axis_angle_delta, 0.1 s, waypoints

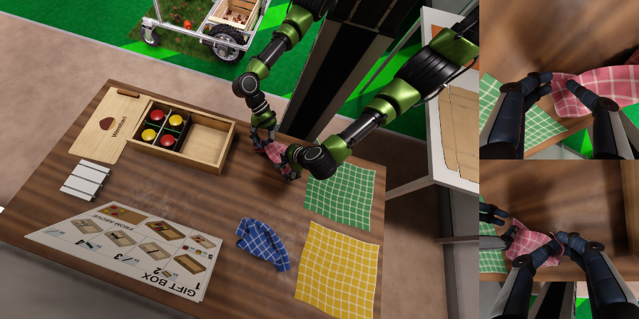R 354 -187 87, 28 19 -94, -9 -97 -22, 0, tips 0 -5 146, 12 4 147, -12 7 147. L 407 -63 51, 0 0 -100, -74 -67 0, 20, tips 0 19 145, 12 -18 147, -12 -18 146. Base. Camera 777 -179 813, -41 -8 -91, -34 94 7

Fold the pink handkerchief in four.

right position: 0.1 -0.1 0.1; thumb: 0.0 1.7 -0.9; index: 0.0 -1.5 -0.7; middle: 0.0 -1.3 -0.6
left position: -0.1 0.0 -1.4; rotation: -0.97 0.07 0.24 0.1; gripper: 2.0; thumb: 0.0 0.0 0.1; index: 0.0 0.0 0.1; middle: 0.0 0.1 0.0
base: 0.0 0.0 0.0
